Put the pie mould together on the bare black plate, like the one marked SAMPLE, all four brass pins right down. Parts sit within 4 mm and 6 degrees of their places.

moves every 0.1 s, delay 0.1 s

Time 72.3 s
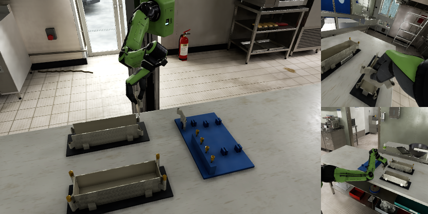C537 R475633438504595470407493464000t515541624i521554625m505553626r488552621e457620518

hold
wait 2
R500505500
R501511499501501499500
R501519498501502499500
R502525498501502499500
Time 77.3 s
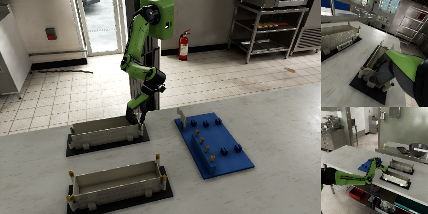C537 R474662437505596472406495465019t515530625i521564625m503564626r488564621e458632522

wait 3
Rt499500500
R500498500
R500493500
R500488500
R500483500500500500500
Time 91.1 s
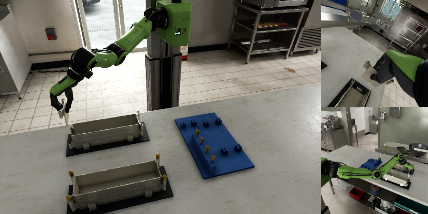C537 R404632420497599484409490461000t515540624i520553626m504552625r488550621e442611508

hold
hold
B500500500
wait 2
R501505498501499499500
R502511496
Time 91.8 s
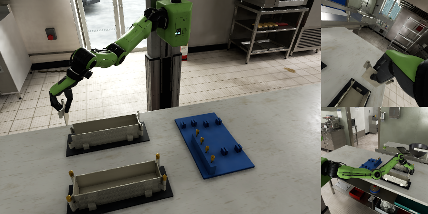C537 R404633420497599484409491460000t515540624i520553626m504552625r488550621e442611508

R502519494502498498500
R502525493502497498500
R503527495
R503527497t499517493
R501524499500500500500
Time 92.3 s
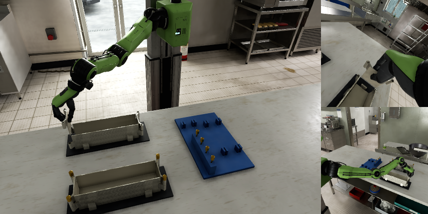C537 R405646418500599487410494457000t515540624i520553626m504552625r488550621e445612506

R501521500
R501515500
R501510500
R501504500
R501501501
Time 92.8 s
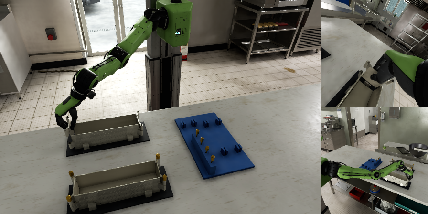C537 R405654417500599487410494457000t514540624i520553626m504552625r488550621e446615507

hold
hold
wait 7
R502500501
R503500501
R504502501500500501500
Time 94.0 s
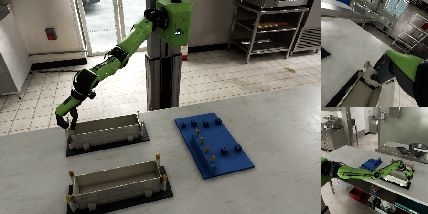C537 R406654418500599487410494457000t514540624i520553626m504552625r488550621e446615507

R503503501
R502505500
R501505500
R500505500499500501500
R500504501498500502500
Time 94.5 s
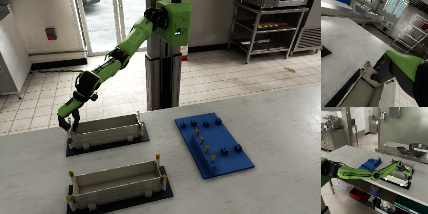C537 R407656418499599486410493457000t514540624i519553626m504552625r488550621e446617508

R500506501
R499508500500500501500
R499511500
R499514500
R499517500501500499500
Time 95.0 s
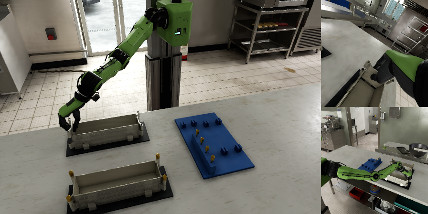C537 R407656418497599484410490457000t514540624i519553626m504552624r488549621e445619509

R499518500502501498500
R499517500
R499515500
R499514500502500499500
hold
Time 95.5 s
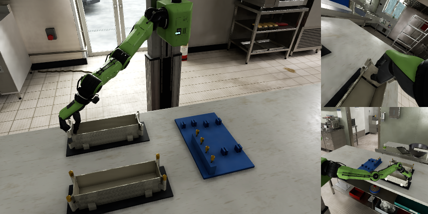C537 R407659418498599484410492458000t514540624i519553625m504552624r488549621e446619508

hold
R500507500
R499503499
R499498499
R499492499501500499500
R499488498
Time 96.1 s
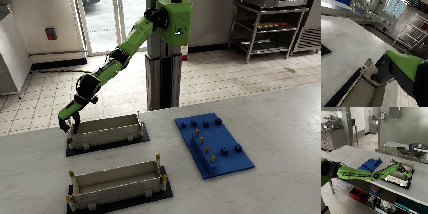C537 R406659418499599486410493458000t514540624i519553625m504552625r488549621e446617508

R500485499
R500488500
R499491500
R498496499
hold
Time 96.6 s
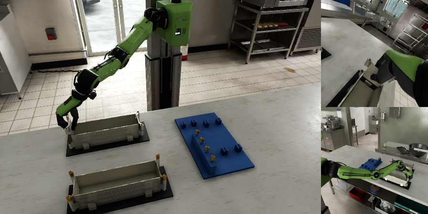C537 R406653417500599486410494458000t514540624i519553625m504552625r488549621e446615507

hold
hold
Rt500517494r500498499
R501500500
hold
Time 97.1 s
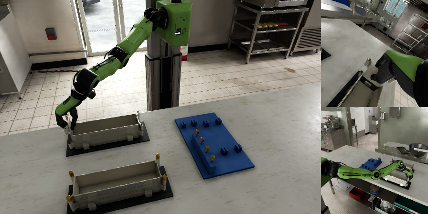C537 R406653417500599486410494457000t514540624i519553625m504552625r487549621e446615507

hold
hold
R501502500
R502504501499500501500
R502506501
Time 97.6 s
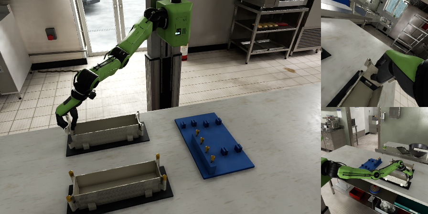C537 R406654417499599486410493458000t514540624i519553625m504552625r487550621e446616507

R502506501499501501500
R502506501499501501500
R503506501
R502506501
R501506500
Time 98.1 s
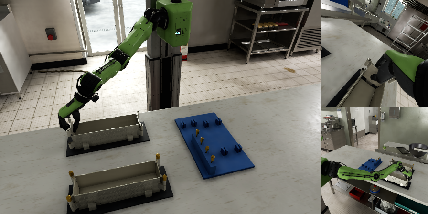C537 R407658418498599484409491458000t514540624i519553625m504552625r487550621e446619509

R500505500499500501500
R500504500498500501500
R500503501498500502500
R500504500
R499507500499500501500
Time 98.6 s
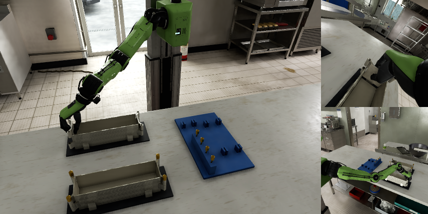C537 R407659418496598482410488458000t514540624i519553625m504552625r487550621e445621510

R500510500
R500512500
R499515499501500499500
R499517499502500498500
R499516500
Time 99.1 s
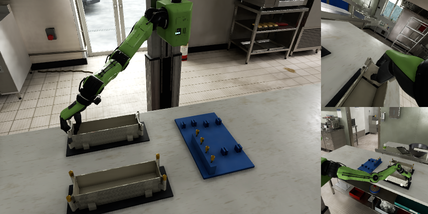C537 R407661418496598481410488459000t514540624i519553625m504552624r487550621e445622510

R499514500502501498500
R499515501
R500514500502500499500
R500512500
hold
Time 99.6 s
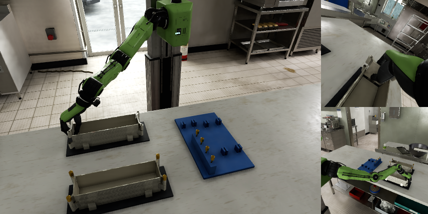C537 R407663418498598481409490459000t514540624i519553625m504552624r487550621e446621510

hold
R500506500
R500502500
R500497499
R500492499
R500487499501500500500
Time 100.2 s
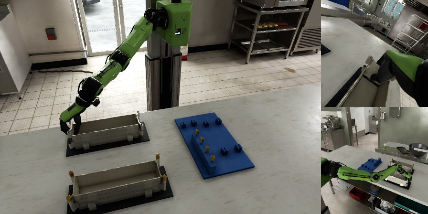C537 R406661417498598483409491459000t514539624i519553625m504552625r487550621e446620509

R500485499
R499488499t501517493
R498492499500500500500
hold
R500498500
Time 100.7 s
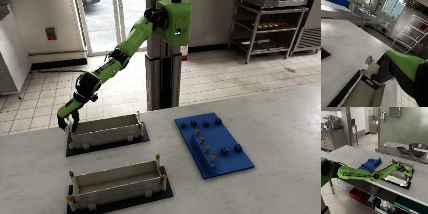C537 R406656417498599483409491459000t514539624i519553625m504552625r487550621e446618508

hold
hold
hold
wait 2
R500503500
R500506501500501499500
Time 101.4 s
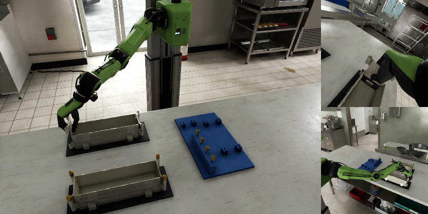C537 R406656417498599483409491459000t514539624i519553625m504552625r487550621e445618508

R501508501499502499500
R501507501499502499500
R501507501500502499500
R501506501
R502506501
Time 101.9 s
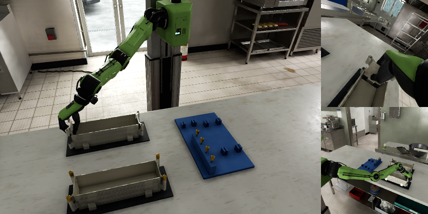C537 R406660417499598483408493461000t514539624i519553625m504552625r487550621e446619509

R501507500500500500500
R500506500499500500500
R500504500498500501500
R500503500498500502500
R499504500
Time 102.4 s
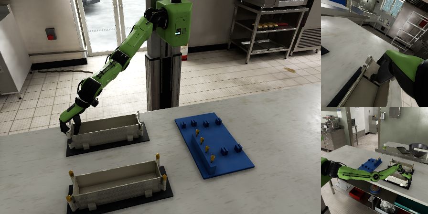C537 R406663418499598481408491462000t514539624i519553625m504552625r487550621e446621510

R500505500499500501500
R500507500
R500506500500500499500
R500503500
R500501500501500499500
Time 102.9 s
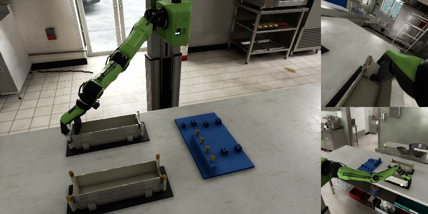C537 R406666418499598480408491462000t514539624i519553625m504552625r487550621e446622510

R500501501501500499500
hold
hold
Rt501513495i500490496m500499499r501499500
Rt500504499i500497499m500499500r500499500
Rt500499500i500501500m500501500r500501500
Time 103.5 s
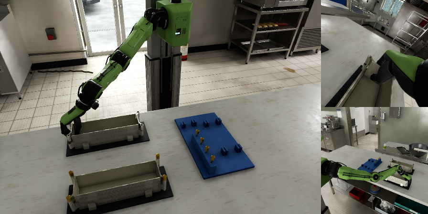C537 R406666418499598481408492462000t514539624i519553625m504552624r487550621e446621509

Rt500498500i500502500m500502500r500502500
Rt500497500i500503500m500504500r500504500
Rt500496500i500504500m500505501r500505500
Rt500496500i500506500m500507501r500508500
Ri501505500r500508500
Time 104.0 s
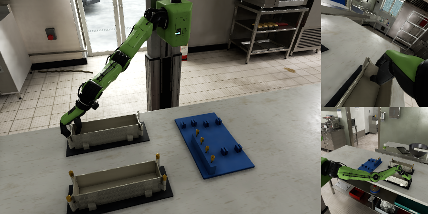C537 R406667418499598481408492462007t514535625i519557626m504557625r487554621e446621509

hold
Rt501499500i501501500
hold
R501499500
R501498500
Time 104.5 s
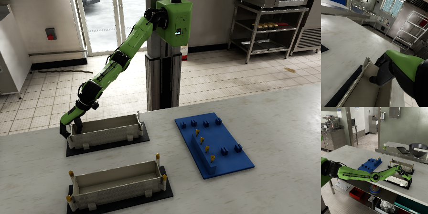C537 R406666418499598481408492462013t515533624i521561626m504561625r487561621e446621509

R500495500
R500492500
R500489500501501500500
R500488501
R500489500
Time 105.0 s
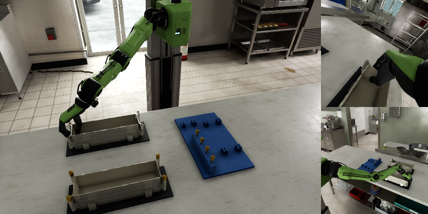C537 R406662418499598482408493462013t515532624i521561626m504561625r487561621e446620509

R500492500
hold
R500498500
hold
hold
Rt500496500i500504500m500504500r500504500
